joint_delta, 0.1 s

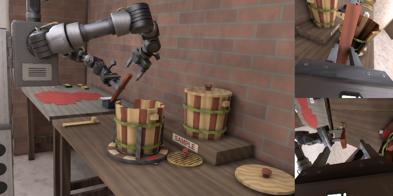R joints 112 26 -111 92 -40 43 -26, 532 -55 1143, -23 60 -76, 27 -72 -64, 89. L joints 75 44 -96 122 -13 -14 -103, 500 32 1047, 32 -85 -40, -93 -36 0, 32. Torso joints 791. Base. Camera -69 -1456 1311, 44 88 -20, 90 -44 6

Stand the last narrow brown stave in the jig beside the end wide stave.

R481486505512506467511467 L500500500500500500500490
